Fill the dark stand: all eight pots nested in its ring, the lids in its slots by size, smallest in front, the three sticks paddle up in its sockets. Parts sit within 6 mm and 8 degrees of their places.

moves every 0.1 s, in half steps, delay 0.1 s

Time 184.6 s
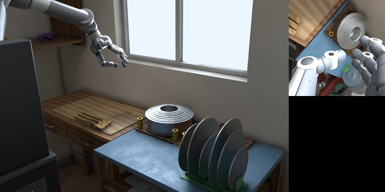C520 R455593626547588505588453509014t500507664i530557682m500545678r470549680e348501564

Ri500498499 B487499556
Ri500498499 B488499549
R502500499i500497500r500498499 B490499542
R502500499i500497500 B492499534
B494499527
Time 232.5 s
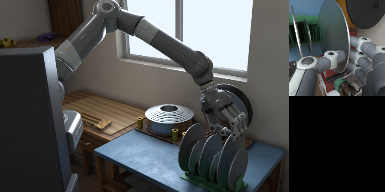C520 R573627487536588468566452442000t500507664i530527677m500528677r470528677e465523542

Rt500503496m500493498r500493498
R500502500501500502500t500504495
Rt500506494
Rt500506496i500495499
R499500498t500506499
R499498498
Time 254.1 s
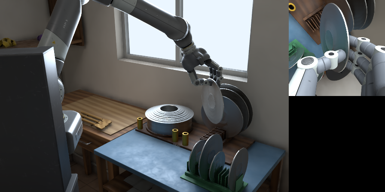C520 R568597550547586518581449530000t500507665i530527677m500526677r470526676e447498523

R530504538501464497500
R528504537502464499500
R529506534502464499500
R525512529502468499500
R522518526502474499500
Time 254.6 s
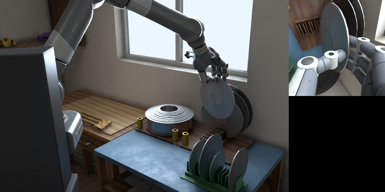C520 R576599560540586533566448555000t500507665i530527677m500526677r470526676e460502519

R518524521502480499500
R514528516502486499500
R510532511502492499500
R505530509502496499500
R502530506
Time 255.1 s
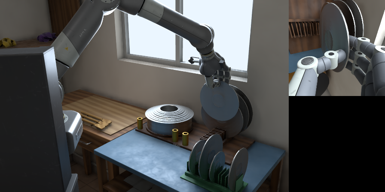C520 R580606565535585539557448564000t500507665i530527677m500526677r470526676e468508519

R501528502
R500526500
R499524498
R500520500
R500516500e503508508
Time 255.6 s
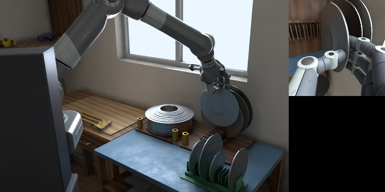C520 R580614565535585539557448564000t500507665i530527677m500526677r470526676e470510520

R500512500
R498508501
hold
R499502498
hold
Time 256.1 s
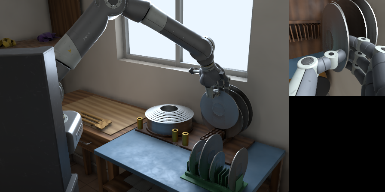C520 R580616565535585539557448564000t500507665i530527677m500526677r470526676e471511520

hold
R500498500
hold
hold
R500500500500498500500
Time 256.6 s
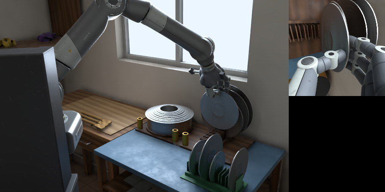C520 R580616565535585539557448564000t500507665i530527677m500526677r470526676e471511521

R500502500
R501506502500498500500
R503508503
R503506501500498500500
R503504501
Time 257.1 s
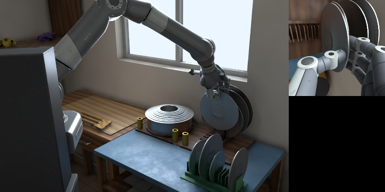C520 R581618566534585540556448565000t500507665i530527677m500526677r470526676e472512520

R500506500
R498510501
R498508501
hold
hold
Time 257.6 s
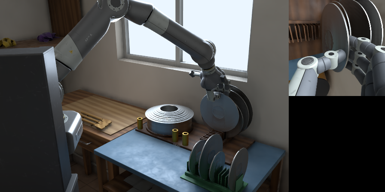C520 R581620566534585540555448565000t500507665i530527677m500526677r470526676e473513521

R500510500
R500524500
R503530503498500501500
R506530506496500501500
R507526508497500503500
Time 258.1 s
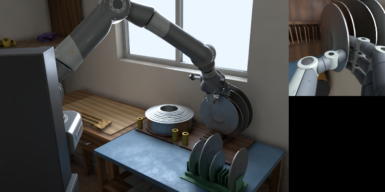C520 R581625567533586539556449565000t500507665i530527677m500526677r470526676e475516522

R507522508495500504500
R506514506
R502510506
R497506497501500497500
R492506490505500496500
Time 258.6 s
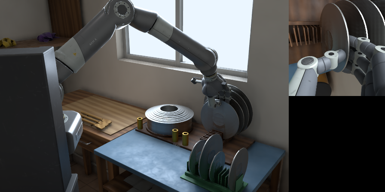C520 R583630568532587537556451567000t500507665i530527677m500526677r470526676e477520524

R490504491507500495500
R493502492505500496500
hold
hold
hold
